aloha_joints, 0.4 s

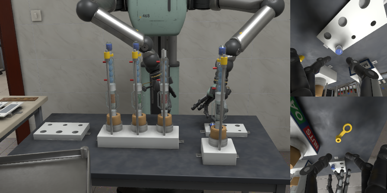R joints 88 11 -124 109 -37 -15 5, 383 66 113, 2 34 -94, -100 8 1, 34, tips 0 -27 145, 23 102 129, 0 25 147, -23 103 129. L joints 83 60 -123 114 -39 -18 -1, 444 263 87, 19 -19 -96, 71 70 0, 39, tips 0 29 145, 23 -103 129, 0 -28 146, -23 -102 129. Torso joints 793. Base. Camera 1784 99 611, -95 -10 -31, -9 100 -3
[1.456, 1.045, -2.145, 1.984, -0.673, -0.319, -0.024, 0.31, 0.000, 0.029, 0.145, 0.023, -0.103, 0.129, 0.000, -0.028, 0.146, -0.023, -0.102, 0.129, 1.534, 0.192, -2.163, 1.900, -0.653, -0.255, 0.081, 0.27, 0.000, -0.027, 0.145, 0.023, 0.102, 0.129, 0.000, 0.025, 0.147, -0.023, 0.103, 0.129, 0.793, 0.000, 0.000, 0.000]

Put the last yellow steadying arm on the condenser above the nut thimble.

[1.455, 1.044, -2.145, 1.984, -0.673, -0.319, -0.024, 0.31, 0.000, 0.029, 0.145, 0.023, -0.102, 0.130, 0.000, -0.028, 0.146, -0.023, -0.102, 0.129, 1.420, 0.157, -2.210, 1.779, -0.578, -0.282, -0.028, 0.28, 0.000, -0.027, 0.145, 0.023, 0.102, 0.130, 0.000, 0.025, 0.146, -0.023, 0.102, 0.130, 0.793, 0.000, 0.000, 0.000]
